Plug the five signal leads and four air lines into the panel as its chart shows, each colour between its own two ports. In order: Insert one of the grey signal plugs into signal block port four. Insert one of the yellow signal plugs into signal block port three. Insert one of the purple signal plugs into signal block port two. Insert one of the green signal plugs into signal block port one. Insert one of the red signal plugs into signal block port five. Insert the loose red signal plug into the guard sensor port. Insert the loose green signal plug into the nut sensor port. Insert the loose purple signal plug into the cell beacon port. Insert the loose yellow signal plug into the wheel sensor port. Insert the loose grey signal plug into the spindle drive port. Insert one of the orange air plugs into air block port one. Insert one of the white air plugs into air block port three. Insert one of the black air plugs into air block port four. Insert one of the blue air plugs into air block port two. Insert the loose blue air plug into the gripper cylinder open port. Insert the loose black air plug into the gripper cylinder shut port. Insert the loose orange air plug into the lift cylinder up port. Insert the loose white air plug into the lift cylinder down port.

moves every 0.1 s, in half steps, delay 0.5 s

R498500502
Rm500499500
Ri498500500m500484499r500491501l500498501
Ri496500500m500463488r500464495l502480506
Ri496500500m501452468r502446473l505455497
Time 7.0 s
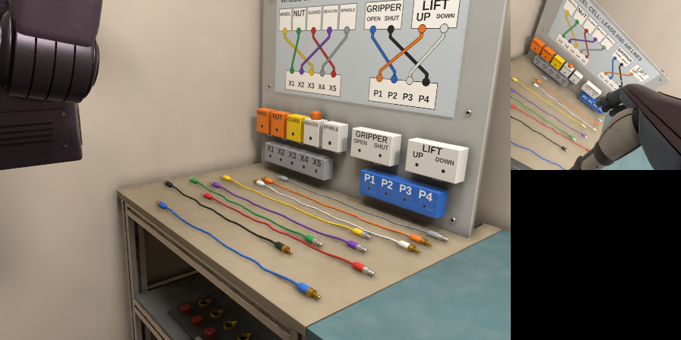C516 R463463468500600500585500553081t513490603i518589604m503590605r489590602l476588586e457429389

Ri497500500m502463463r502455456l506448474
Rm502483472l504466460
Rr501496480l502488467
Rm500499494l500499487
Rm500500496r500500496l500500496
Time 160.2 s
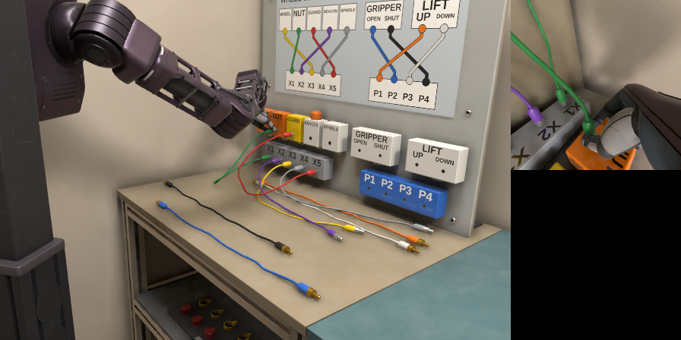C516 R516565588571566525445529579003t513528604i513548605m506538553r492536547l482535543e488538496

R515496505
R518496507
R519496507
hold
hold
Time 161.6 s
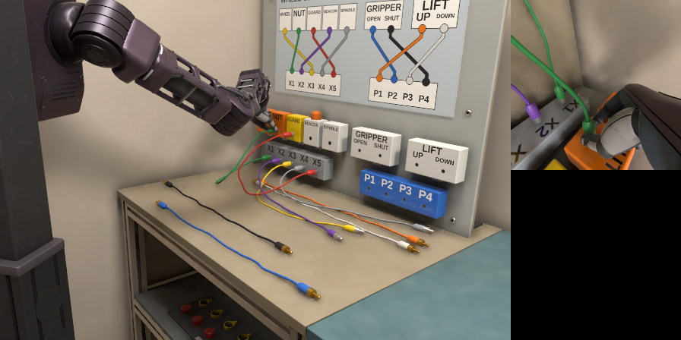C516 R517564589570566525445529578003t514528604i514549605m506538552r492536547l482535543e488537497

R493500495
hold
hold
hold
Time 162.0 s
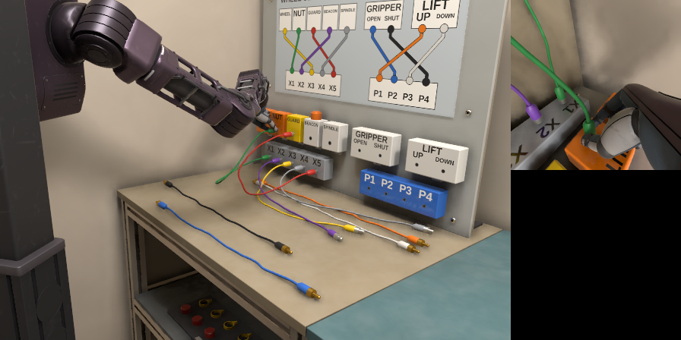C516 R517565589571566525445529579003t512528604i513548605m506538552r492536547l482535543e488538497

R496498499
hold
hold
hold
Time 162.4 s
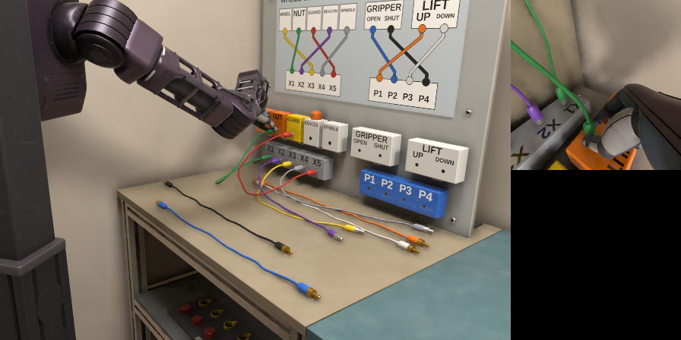C516 R516565589571566525446529579003t511527604i513548605m506538552r492536547l482535543e488538496

Rt502517494i503483493
Rt500503499i500497499
R493498497t500498500i500502500
Rt500497500i500504500
Rt501493500i500508500m500500501r500500501l500500501
Rt501493500i499509500m500497503r500499504l501498502
Rt501495500m500499505r500499503l500498504
Rm500500505r500499506l500499503
Rt501500500m500500505l500500502
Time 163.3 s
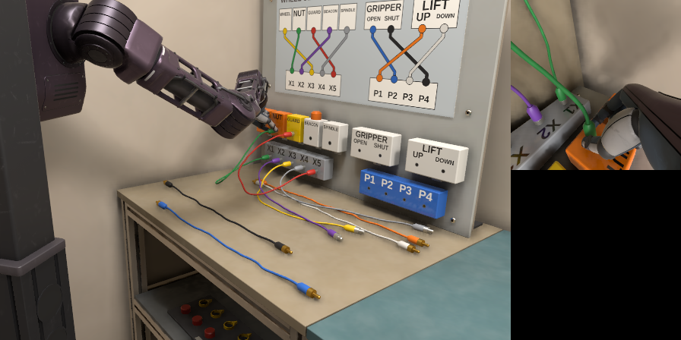C516 R516565589571566525446529579007t511525604i513550605m506538552r492536547l482535543e488538496

Rm500500505r500499504l500500501
Rr500500502l500500501
Rl500500501
Rm499500501l500500501
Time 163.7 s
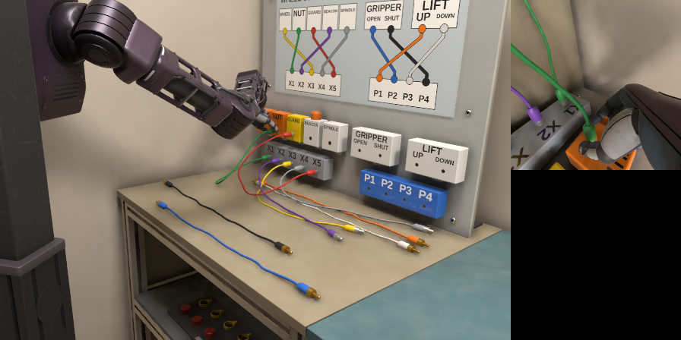C516 R516565588571566525446529579016t512518604i512559605m506536556r492535551l482533546e488538496

Rl500500501
R491490497l500500501
R474472492m500500501l500500501
R469454473506502499500l501500501
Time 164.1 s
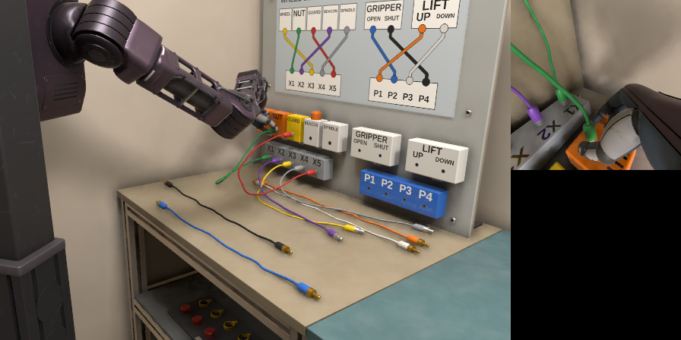C516 R516565588571566525446529579017t513519604i512560605m506536561r492534555l482533548e488538496

R487448437518508501500l501500501
R514458406533516502500
R539478385541522501500l500500501
R550496381543526501500e515536353
R552510383538530499500e494538361
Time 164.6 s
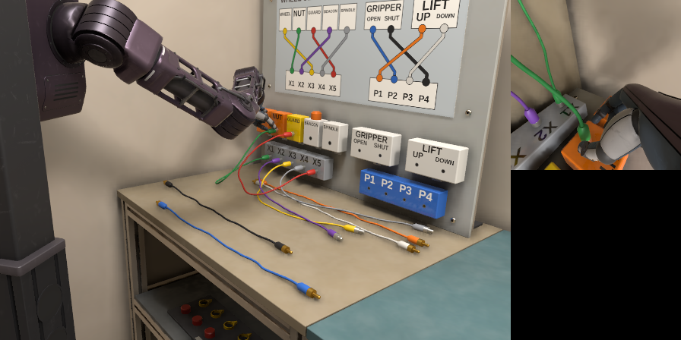C516 R512560587571565526446528579017t513519604i512560605m505536562r492534555l482533549e489539494

R551518385535532500500e474542375
R551524385531536501500
R549528386527540501500
R547532386523544502500
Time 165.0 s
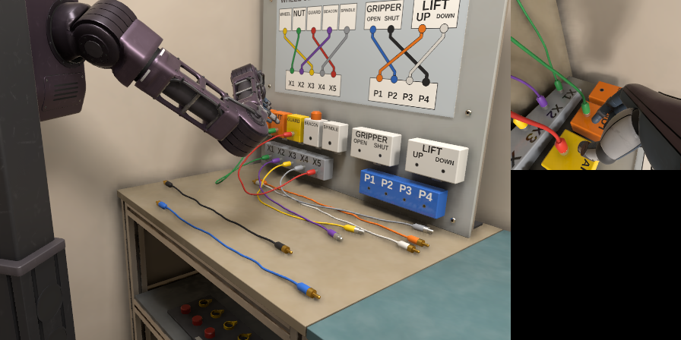C516 R519555566574559531457506590017t513519604i512560605m505536562r492534555l482533550e495545469

R544534384516546501500
R541538385513550504500
R537540386507554507500
R533542387503558508500
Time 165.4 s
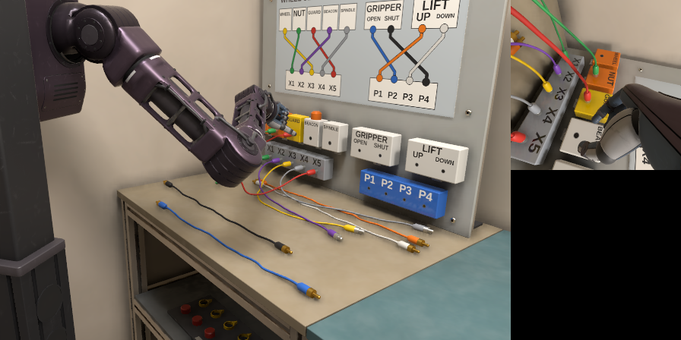C516 R529559544580554526480484597017t513519604i512560605m505536562r492534555l482533550e488554447

R529544387500562510500
R525548390496564511500
R518546397492564514500
R513546404491564516500
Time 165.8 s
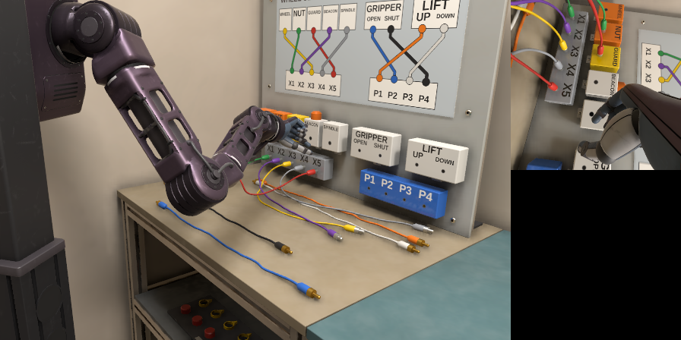C516 R538566520583555504512474596017t513519604i512560605m505536562r492534555l482533550e472563438

R511546413489564516500
R506548420485562517500
R504546430485556517500
R500544445488542514500
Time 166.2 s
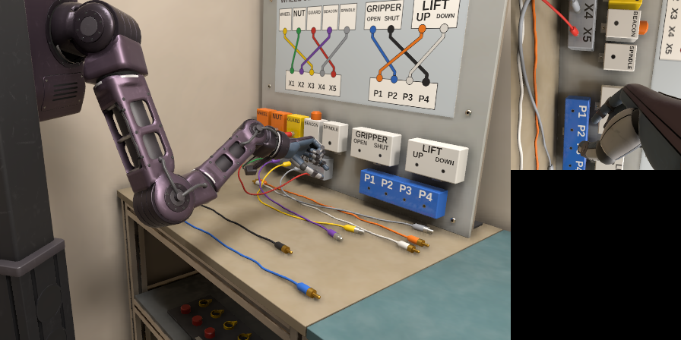C516 R543575497573561470552478583017t513519604i512560605m505536562r492534555l482533550e459569441

R500534464491526508500
R499520482496512503500
hold
hold
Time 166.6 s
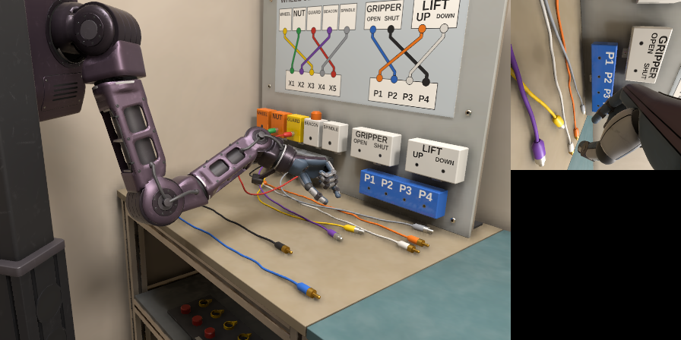C516 R544584480547564440583492556017t513519604i512560605m505536562r492534555l482533550e455572451

hold
R500512500498504500500
R504526499498506502500
R504532499500506502500
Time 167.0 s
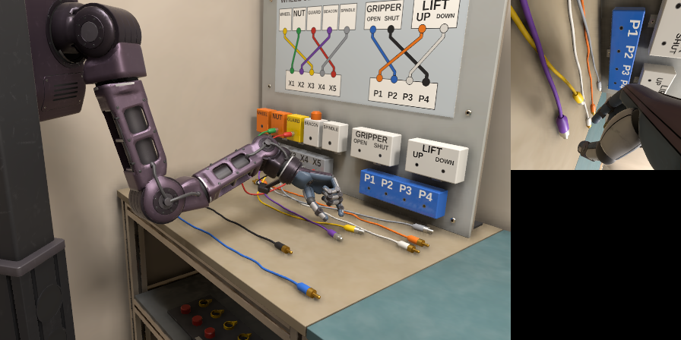C516 R544589475538564433589496546017t513519604i512560605m505536562r492534555l482533550e455572453

R504528497500504500500
R501522496
R500520498
R499518496
R500516498
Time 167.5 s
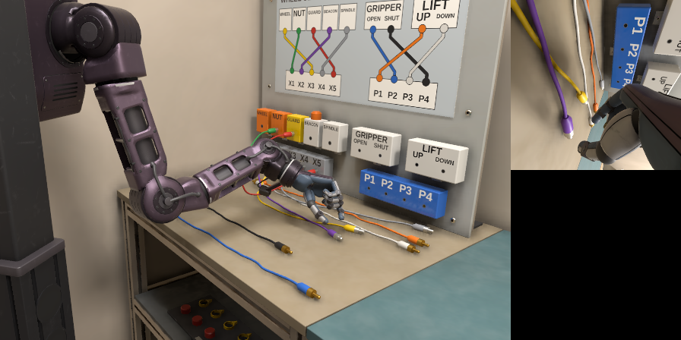C516 R545592474535563431590498544017t513519604i512560605m505536562r492534555l482533550e455572455

R500510498
hold
hold
Rt500505500i500496500
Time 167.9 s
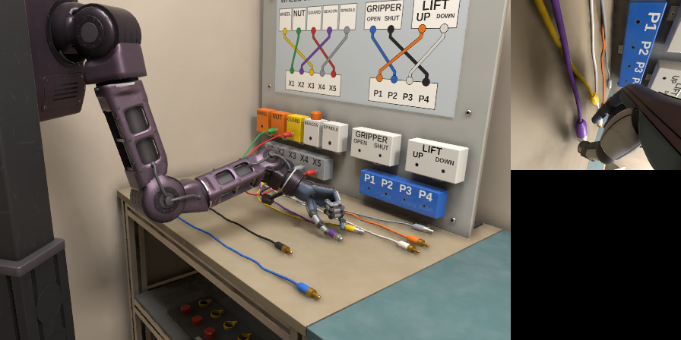C516 R545597474534563431591497542017t513519604i512560605m505536562r492534555l482533550e455572455

hold
Ri500496500
Rt500504500i500496500
Rt500503500i500496500
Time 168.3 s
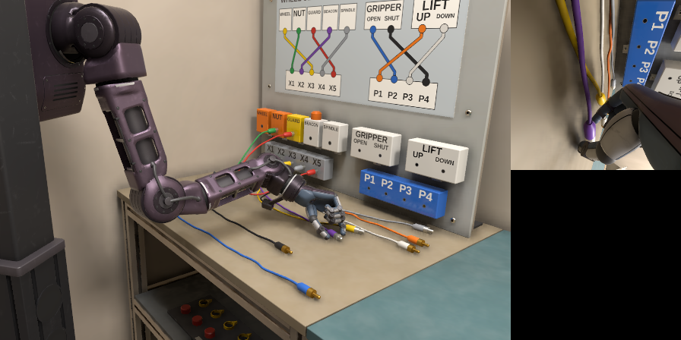C516 R545599473534563431591497542017t513519604i512560605m505536562r492534555l482533550e455572455

Rt500503500i501496500
Rt500504500i501495500
hold
Rt500502500i500497500
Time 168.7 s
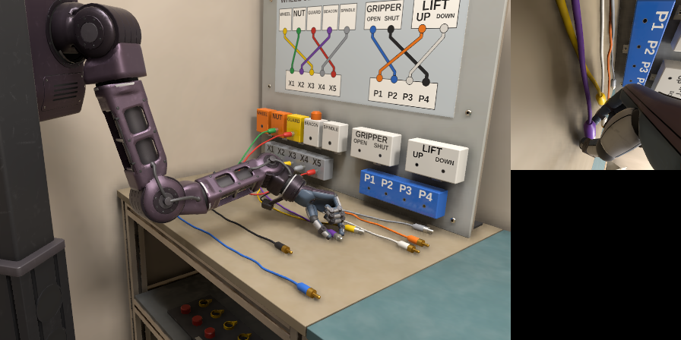C516 R545599473534563431591497542010t513524604i513556605m505536562r492534555l482533550e455572455

Rt500505498i500495498m500500499
Rt501511496i502489496m500500497r500500497l500500498
Rt501516494i502485494l501500498
Rm500500497
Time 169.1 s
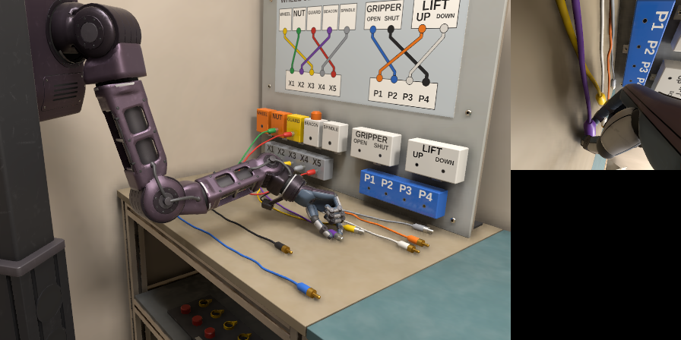C516 R545599473534563431591497542005t513527605i513552606m505536562r492534555l482533550e455572455

Ri502485494m500500497r500500498l501500498
Rr500500498
Rm500500497r500500498l500500498
Rr500500498l500500498
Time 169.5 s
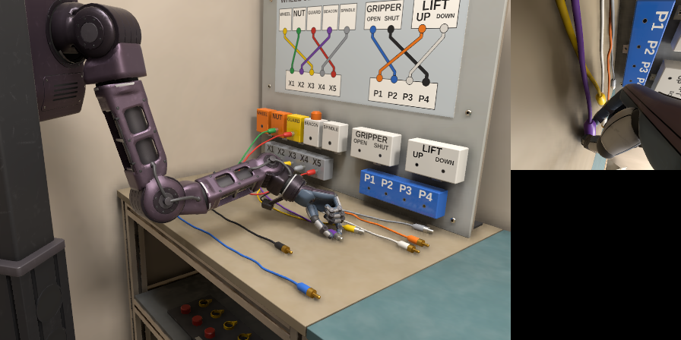C516 R545599473534563431591497542003t513528604i514550605m505536560r492534553l482533549e455572455

hold
R496484499m500500498r500500498l500500498
R489460496500496498500
R474430492497486494500
R455406490492470489500m500501498r500501499l500501499
R440396494485454484500
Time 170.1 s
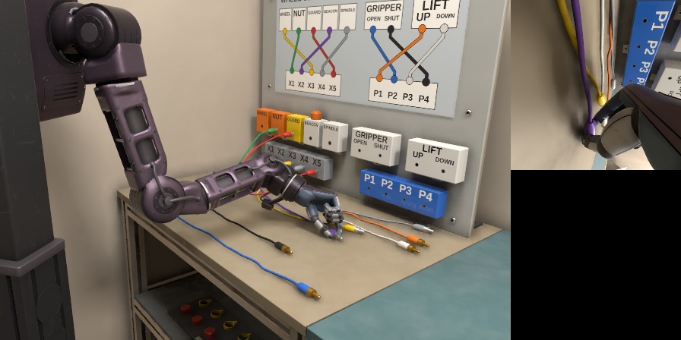C516 R545599473534563431591497542003t513528604i513550605m505537556r492534550l482533546e455572455

R432402504483446485500
R435414522481440487500e488474399
R442426539480440491500r499501499l500501499e510468409
R451440557481440493500e534466429
